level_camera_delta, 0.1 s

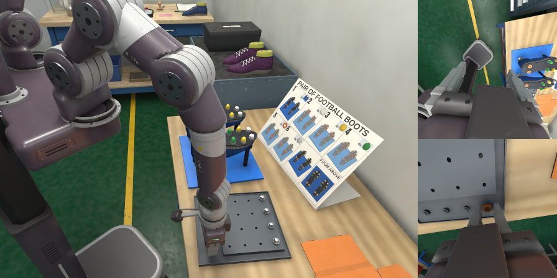R 25 688 401, 0 100 0, 18 0 -98, 30. L -284 333 982, 0 100 0, 99 0 -16, 94. Base. Camera 724, 2 62 79, 100 -3 0

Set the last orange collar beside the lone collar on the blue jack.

R500509501 L500500500500500500500 B500500500
